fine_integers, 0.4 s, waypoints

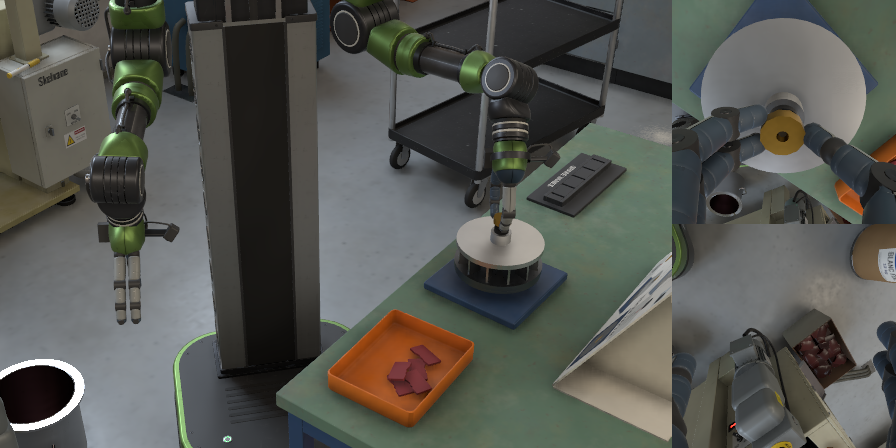R 397 -283 73, 27 -5 -96, 96 -9 27, 126, tips 0 -75 146, 12 74 147, -12 74 147. L 403 361 150, 0 0 -100, 97 -23 0, 24, tips 0 21 145, 12 -20 146, -12 -20 146. Base. Camera 1739 -213 1084, -82 17 -55, 21 98 0
39749,-28273,7314,21547,19621,2449,12610,0,-7486,14558,1152,7366,14673,-1151,7366,14673,40332,36073,14968,-24576,-19533,-46,2409,0,2113,14518,1152,-2046,14636,-1152,-1966,14585,0,0,0

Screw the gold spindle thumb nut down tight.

39768,-28245,7313,21544,19619,2446,12610,0,-7483,14560,1151,7361,14675,-1151,7361,14675,40330,36074,14979,-30027,-9024,-59,643,0,810,14087,1152,-991,14342,-1151,-1061,14361,-20,3,-8
